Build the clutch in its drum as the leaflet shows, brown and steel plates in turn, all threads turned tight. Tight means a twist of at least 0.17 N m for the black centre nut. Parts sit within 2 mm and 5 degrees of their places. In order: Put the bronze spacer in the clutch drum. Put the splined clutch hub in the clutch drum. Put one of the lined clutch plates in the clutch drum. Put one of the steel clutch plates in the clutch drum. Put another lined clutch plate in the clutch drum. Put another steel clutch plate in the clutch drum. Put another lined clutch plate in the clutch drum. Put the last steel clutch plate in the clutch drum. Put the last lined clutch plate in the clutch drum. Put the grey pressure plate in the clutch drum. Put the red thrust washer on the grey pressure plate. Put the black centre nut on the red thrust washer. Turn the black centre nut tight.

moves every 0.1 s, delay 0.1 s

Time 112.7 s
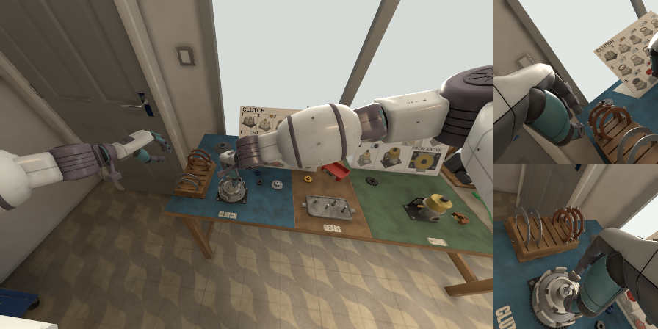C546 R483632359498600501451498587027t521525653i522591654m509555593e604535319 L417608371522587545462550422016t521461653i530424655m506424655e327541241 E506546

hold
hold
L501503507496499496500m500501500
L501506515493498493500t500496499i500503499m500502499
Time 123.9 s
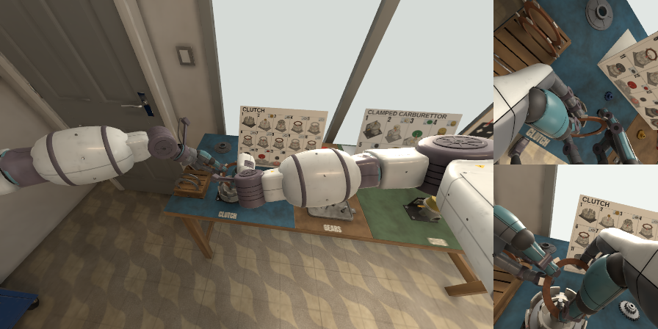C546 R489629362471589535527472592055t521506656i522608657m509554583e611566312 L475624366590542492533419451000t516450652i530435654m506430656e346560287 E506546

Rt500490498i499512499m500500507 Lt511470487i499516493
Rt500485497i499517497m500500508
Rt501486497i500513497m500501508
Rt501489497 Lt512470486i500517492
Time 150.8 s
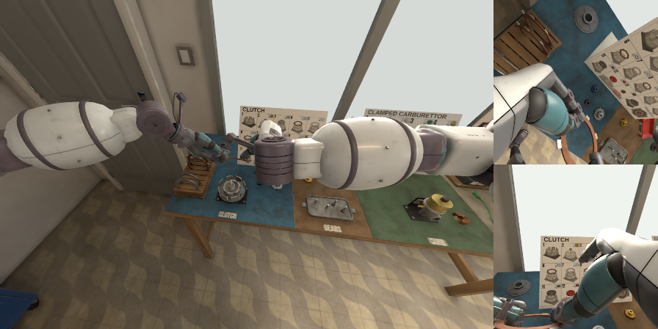C546 R507592363470581550549468581068t534501654i522624654m509554593e624551306 L479602364591540491532418452000t518444651i530441653m505441654e346554288 E506546

Rt460500494
Rt460500494
hold
hold
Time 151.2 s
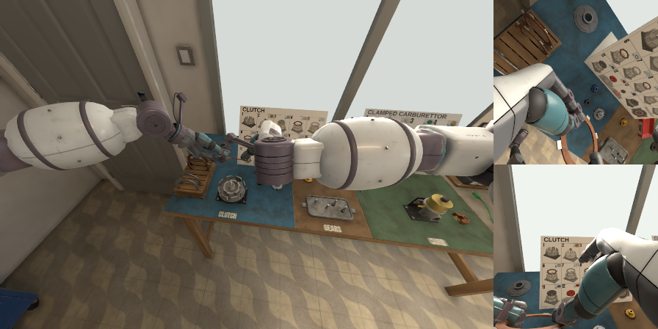C546 R507592363470581550549468581067t532501654i522624654m509554593e624551306 L479602364591540491532418452000t517444652i530441653m505440654e346554288 E506546

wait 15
R505498499
R500499503
R496500506t465500495
R495500507
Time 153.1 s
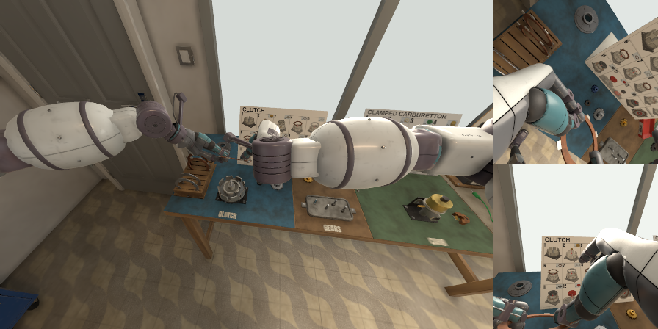C546 R506592364470581550549468581067t527501654i522624654m509554593e623552307 L478602365591540492532418452000t517444651i530441653m505440654e345554288 E506546

R495501507t470500495e504492498
R494501507t474501495e501492500
R494500508t478501495e500493501
R495499509t481501496e500494501
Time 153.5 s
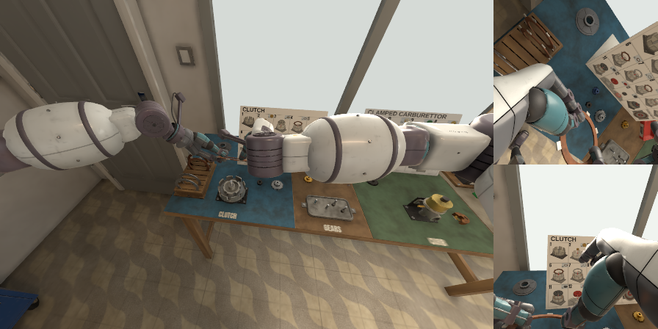C546 R501593368469582548547469583068t514500653i522624654m509554593e620551309 L477603365591541492532419452000t517442651i530441653m505439654e345554287 E506546

R499494510 Lt508475488
R502490511t491500498 Lm502510494
R504489510t495500499 Lt508474488i498517491
R504490509t498500499
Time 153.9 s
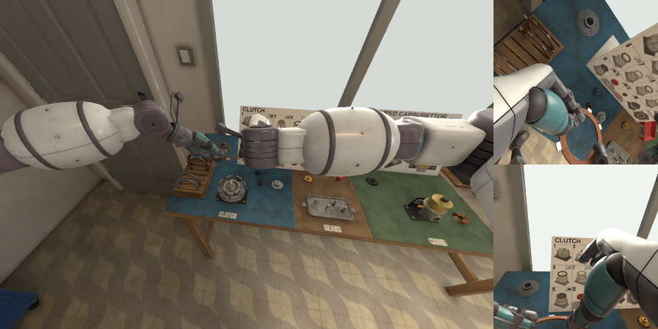C546 R499592372469583547545469584069t508499652i522624654m509554593e618550310 L476603366591541492532419452000t517442651i530441653m505438654e345554287 E506546

R503493506t495501499
Rt497501500 Lt508475488
Rt499501500 Li497516492
Rt501501500
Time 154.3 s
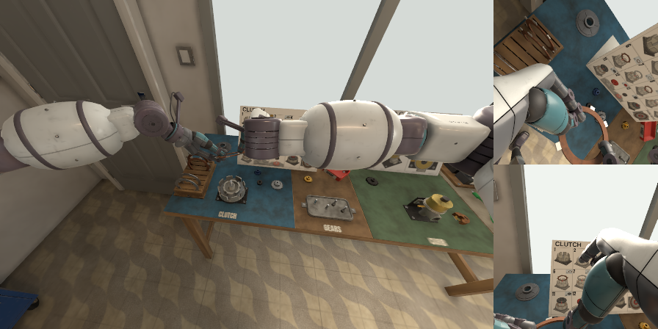C546 R500589374469583547545470584072t512496652i522624654m509554593e619549310 L476603366591541492532419452000t517441651i531442653m505439654e345554287 E506546

Rt502501500
Rt502500500
Rt502500500
Rt504496501 Lt504509503i498494501m501496501
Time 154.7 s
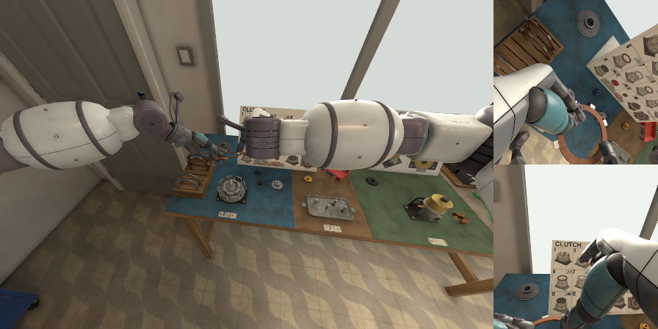C546 R500589374469583546544469584072t516496652i522624654m509554593e619548310 L475603366591541492533419452000t517440650i531442653m505439653e345554287 E506546

Rt504494501 Lt507479490i497515493m502509496
Rt503495500 Lt506484493i497514494m502508496
Lt507482492i498517493m502510496
Rt501499500 Lt507479490i498519491m502511494
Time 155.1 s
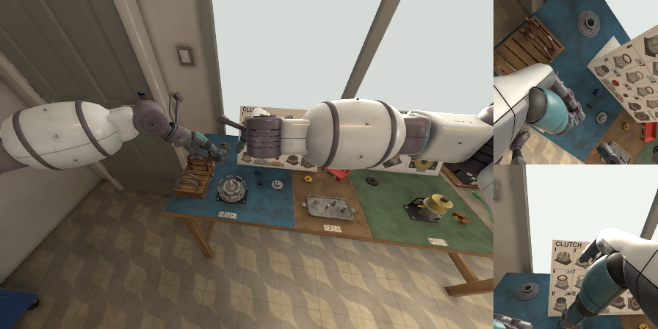C546 R500589374469583546543470585079t521490653i522624654m509554593e620548309 L475603366591541492533419452000t518439650i530439654m505437655e345554286 E506546

Lt508477489i499520490m501512494
hold
hold
Lt503510503i499495501m501498500
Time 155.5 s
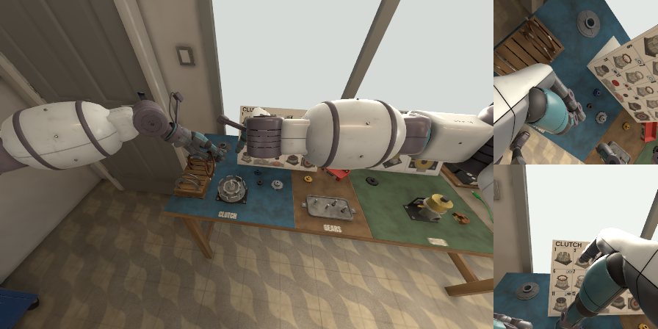C546 R500589374469583546543470585079t522489653i522624654m509554593e620548309 L475603366591541492533419452000t518439650i531441654m504438655e345554286 E506546

Lt505487494i499511496m502507497
Lt504494497i500508498m501505498
Lt502508502i500497501m500498501
Lt501506501i500498500m500500501
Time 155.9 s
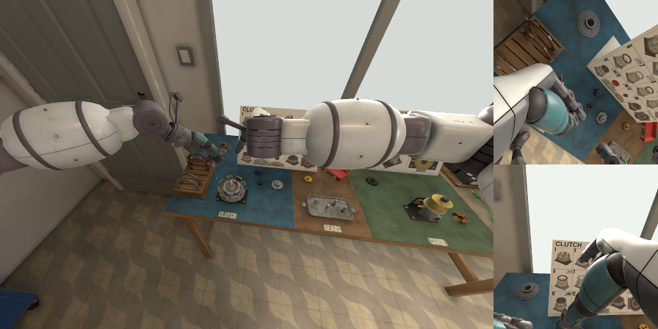C546 R500589374469583546543470585079t522489653i522624654m509554593e620548309 L475603366591541492533419452000t518440650i533440654m504438655e345554286 E506546

Lt500509502i500494502m500496501
Lt500505501i501498501m499499501
Lt500507501i502494502m499496501
Lt500505501i502497501m499499501
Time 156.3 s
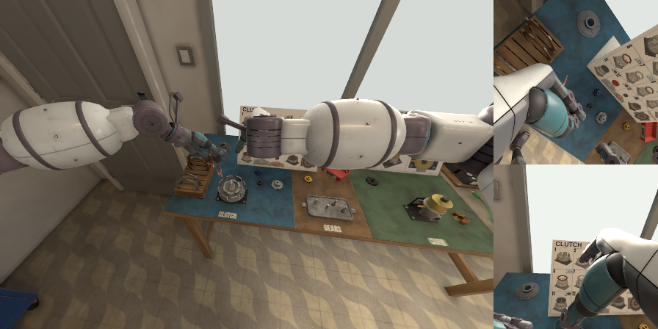C546 R500589374469583546543470585079t522489653i522624654m509554593e620548309 L475603366591541492533419452000t518442649i532439654m504437655e345554286 E506546

Lt499506501i501495502m499496501
Li500499500m500499500
Lt501490497i499509497m501506498
Lt504477491i498514493m502508495
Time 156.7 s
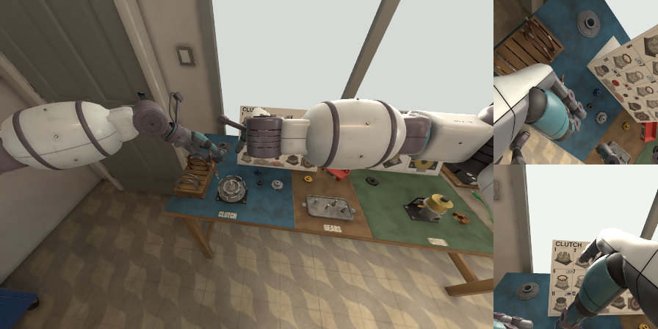C546 R500589374469583546543470585079t522489653i522624654m509554593e620548309 L475603366591541492533419452000t517448650i533437655m503434656e345554286 E506546

Lt505472488i496516491m502509494
Lt504483493i498507496m502506496
Lt502493497i501502499m502505498
Lt503500499i504499501m502503499
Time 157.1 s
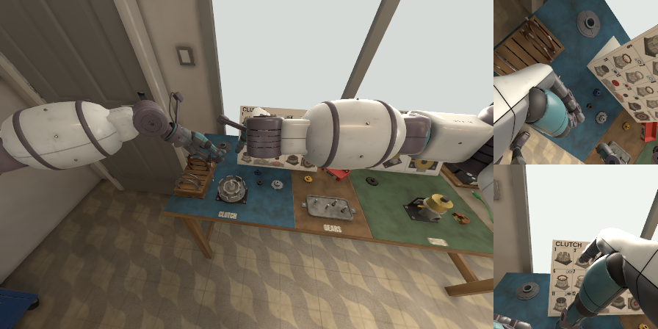C546 R500589374469583546543470585079t522489653i522624654m509554593e620548309 L475603366591541492533419452000t516438648i529443652m502434655e345554286 E506546

Lt500508502i501495503m501504500
Lt499509502i500494503m501503500
Lt499508502i501493503m501500500
hold
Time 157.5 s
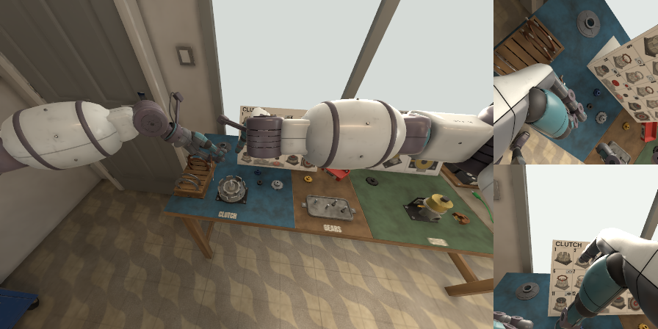C546 R500589374469583546543470585079t522489653i522624654m509554593e620548309 L475603366591541492533419452000t517441648i533442654m503436656e345554286 E506546

hold
hold
Li500499501
Lt500491497i499506497m500504498
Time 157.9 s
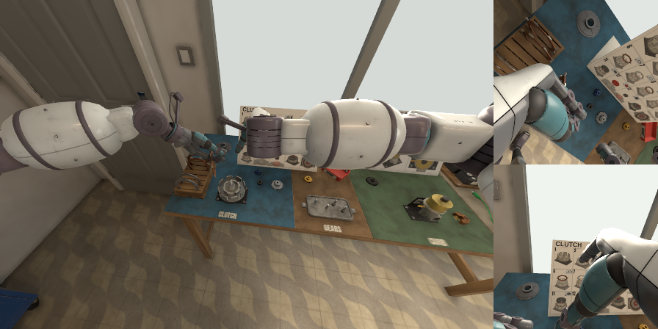C546 R500589374469583546543470585079t522489653i522624654m509554593e620548309 L475603366591541492533419452000t517446649i534437655m504434656e345554286 E506546

Lt502479491i497515493m501508496
Lt503474488i496518491m501510495
Lt502484493i497509496m501508496
Lt501493496i501502499m502506497
